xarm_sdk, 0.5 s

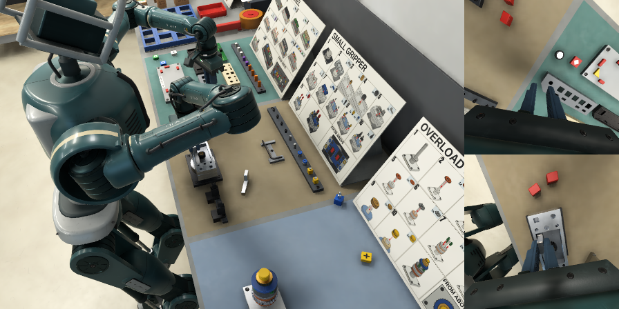R 274 61 82, 0 0 -100, 100 1 0, 11. L 390 316 110, 0 1 -100, -35 94 1, 20. Base. Camera 200 -889 938, 14 71 -69, 96 -26 -7
right.set_servo_cartesian([273.7, 60.6, 81.7, -179.9, -0.2, 90.4])
right.set_gripper_position(81)
left.set_servo_cartesian([390.2, 316.4, 110.4, 179.6, 0.3, -159.8])
left.set_gripper_position(156)
base.move(0.0, 0.0, 0.0)

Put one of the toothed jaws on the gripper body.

right.set_servo_cartesian([272.0, 60.0, 80.8, -179.9, -0.2, 90.4])
right.set_gripper_position(197)
left.set_servo_cartesian([390.3, 316.3, 110.6, 179.6, 0.3, -159.8])
